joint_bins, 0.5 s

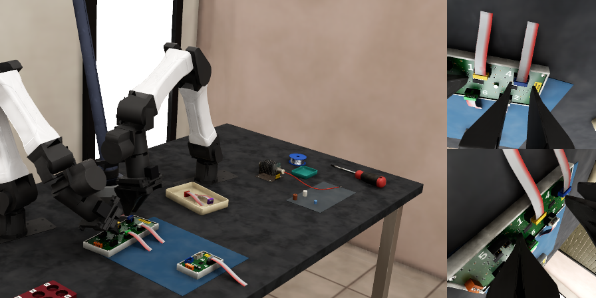R joints 18 -23 159 10 54 21, 227 -128 25, 26 70 -66, -24 71 66, 0. L joints 69 24 90 64 102 85, 186 -56 47, 20 6 -98, -27 96 0, 25. Camera 1462 -980 779, -68 65 -34, 67 74 7

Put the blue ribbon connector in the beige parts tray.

128 128 128 128 128 128 0 128 131 130 124 128 129 71
